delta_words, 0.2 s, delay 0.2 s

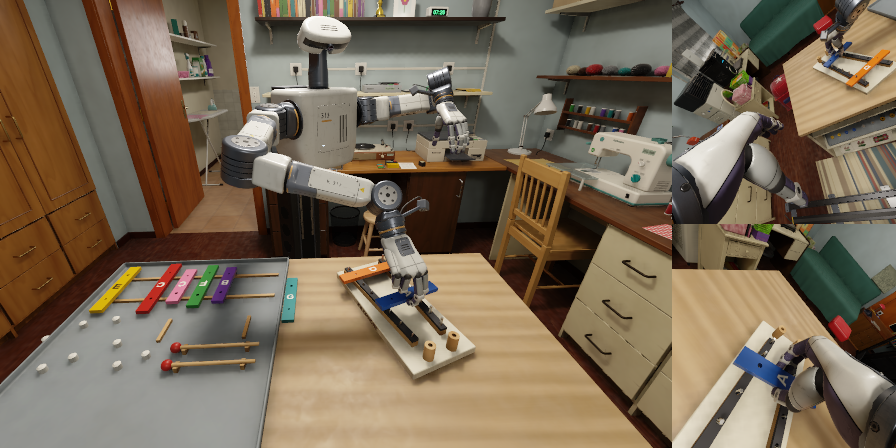R 160 452 542, 0 100 1, 41 1 -91, 25, tips 14 27 125, 24 67 125, 6 68 125, -11 43 56, -22 42 50. L 360 224 1016, 0 100 0, -26 0 96, 96, tips 15 12 123, 21 -106 124, 4 -106 125, -13 -107 122, -28 -104 102. Base. Camera 533, 0 45 89, 100 1 0

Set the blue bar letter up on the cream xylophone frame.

R left 1 down 4 cw 1 close 15t501512497i499495499m500494498r500500500l500500500 L right 0 B500500500
